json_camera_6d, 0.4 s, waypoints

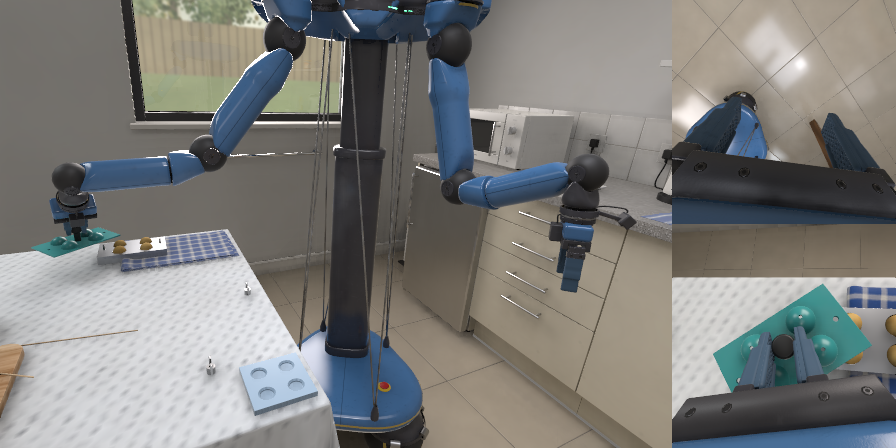R -722 11 1079, -44 53 73, 78 -18 60, 25. L 496 113 837, -2 96 27, -42 24 -88, 94. Base. Camera 526, 5 -94 -34
{"right": {"position": [-0.722, 0.011, 1.079], "rotation": [-0.446, -0.830, 0.335, 0.780, -0.177, 0.600], "gripper": 0.025}, "left": {"position": [0.496, 0.113, 0.837], "rotation": [0.909, 0.125, -0.398, -0.417, 0.238, -0.877], "gripper": 0.094}, "base": [0.000, 0.000, 0.000]}

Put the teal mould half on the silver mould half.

{"right": {"position": [-0.678, 0.006, 1.108], "rotation": [-0.139, -0.867, 0.479, 0.975, -0.035, 0.221], "gripper": 0.015}, "left": {"position": [0.496, 0.113, 0.837], "rotation": [0.909, 0.125, -0.398, -0.417, 0.237, -0.878], "gripper": 0.094}, "base": [0.000, 0.000, 0.000]}
